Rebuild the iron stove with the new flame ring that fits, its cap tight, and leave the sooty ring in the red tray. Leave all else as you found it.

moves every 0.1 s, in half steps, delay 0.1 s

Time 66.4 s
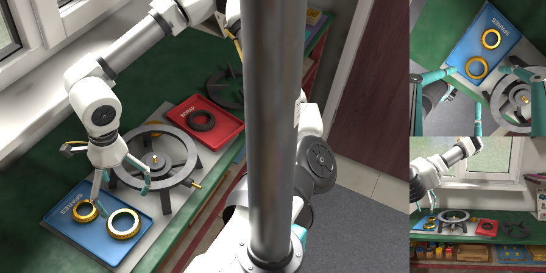C546 R450705395501600501539499592104t500442700i550529699m450529700e514599447

hold
hold
hold
hold
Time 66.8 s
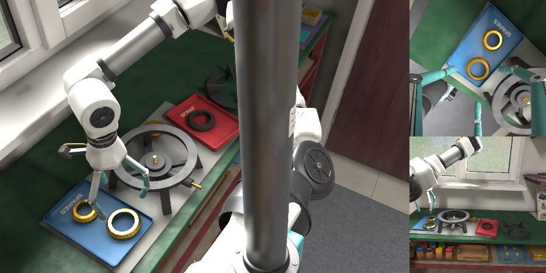C546 R450705396500600500539500592104t500442700i550529699m450529700e515599447

hold
R497506490 B500500500
R497516490
R501544492
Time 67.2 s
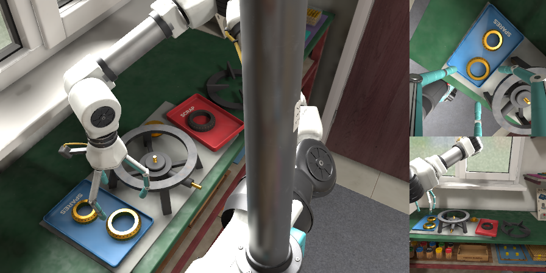C546 R450705395500600500539500592104t500442700i550529699m450529700e513599446

R501572496
R501588496
R501590496e467540506
R502578496e475536507
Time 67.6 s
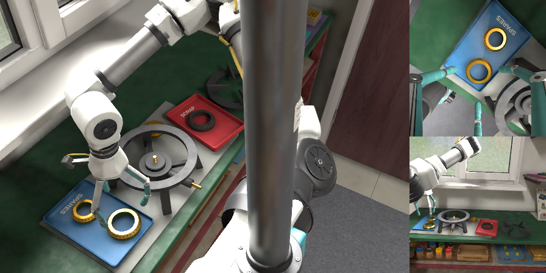C546 R450714395501600500539500592104t500442700i550529699m450529700e509602446

R502562496e483532508
R502540498e491520505
Re498514504
hold
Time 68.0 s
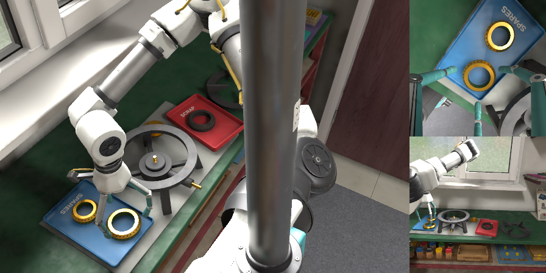C546 R450725395501600500539500592104t500442700i550529699m450529700e505607447

hold
hold
R502514500t500503500i497499500m502498500
R504526501t500504500i495497500m505497500
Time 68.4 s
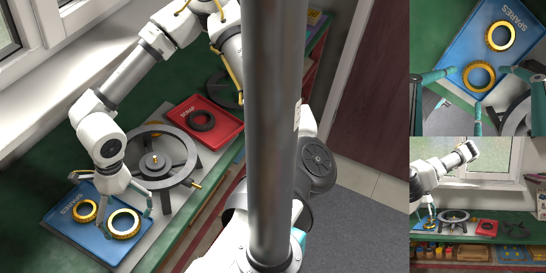C546 R450726395500600500539500592103t500442700i550529699m450529700e504608447

R504538501t500513499i483490499m517490499e495526507
R504540501t500502500i497498500m503499500e497528510
R502536498t500498500i504502500m496502500e497532510
R502530498i509505500e499524508
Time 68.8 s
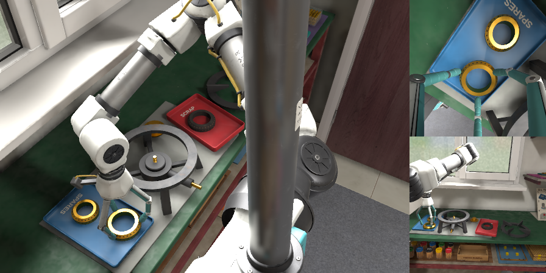C546 R451732395500600500539500592084t500449699i541523699m459524699e503611448

R500520498t500498500i505503500e501518506
Re503508506
Ri500501500
Ri499500500
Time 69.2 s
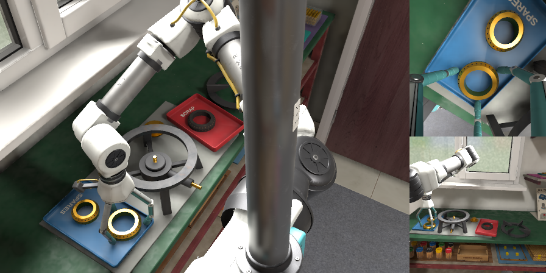C546 R451735395500600500539500592096t500446699i548527699m453527699e502614448

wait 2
Rt500505500i495497500m505498500
hold
Rt500505500m504498500
Rt500501500i500500501m504497500
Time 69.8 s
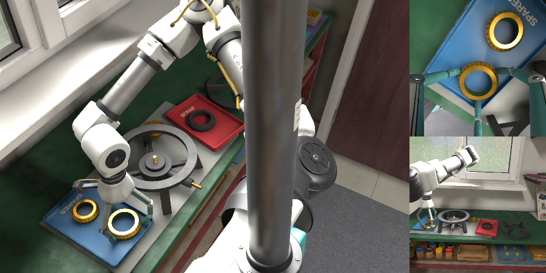C546 R451735395500600500539500592088t500450700i545526699m457525699e502614448

Rm504497500
Ri499499500m501499500
Rt500511499i486492499m512493499
Rt500521497i474485496m524486496
Rt500528495i466480493m533481492
Rm533480492
Rt500525496
hold
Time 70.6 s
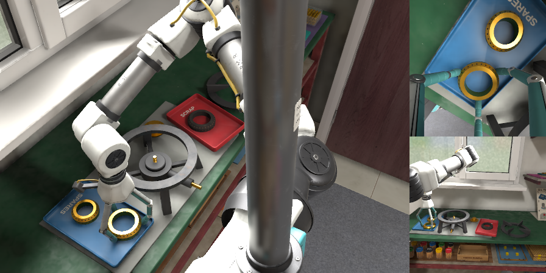C546 R451735395500600500539500592084t500453699i543525699m460525699e502614448

Ri466480492m532479492
R500500498500500500500
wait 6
R500486498
R500472498
R500448498
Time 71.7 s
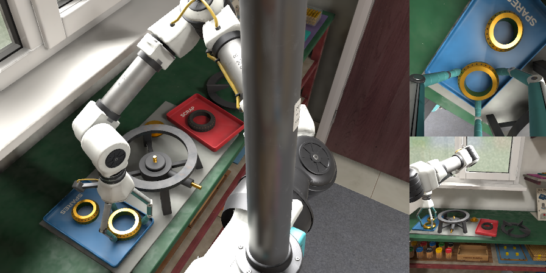C546 R451734396500600500539500592084t500453699i542525699m459524699e502614448

R501428496500498500500
R502404498500496500500e550462504
R505390505500494500500
R514392530500492500500
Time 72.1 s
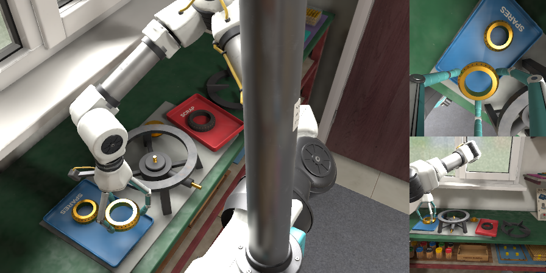C546 R451722396500600500538500592084t500453699i542525699m459524699e507608448

R527410560500492500500
R537440587500492500500
R547470607500492500500e623526534
R550490615502492498500e621538533
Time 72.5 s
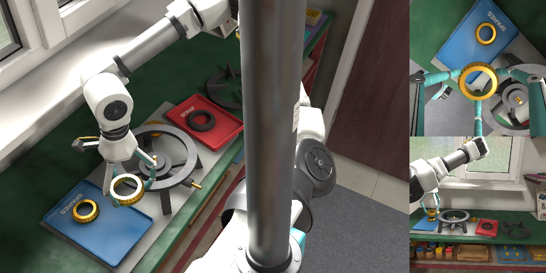C546 R455708406500600500534500594084t500453699i542525699m459524699e522604451

R552500617502492498500
R548504611502492498500
R545510603500492500500
R539520588500492500500
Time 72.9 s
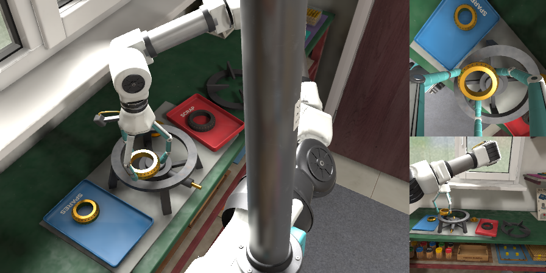C546 R462707423500600500530500595084t500453699i542525699m459524699e541610456

R531528571502492500500
R520536545502490498500
R511538524502492498500
R503528506
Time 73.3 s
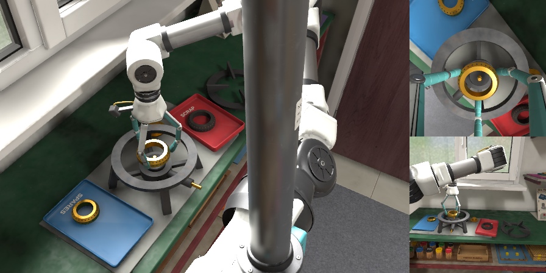C546 R468712437500600500524500597084t500453699i542525699m459524699e550616457

hold
hold
hold
hold
R501512496
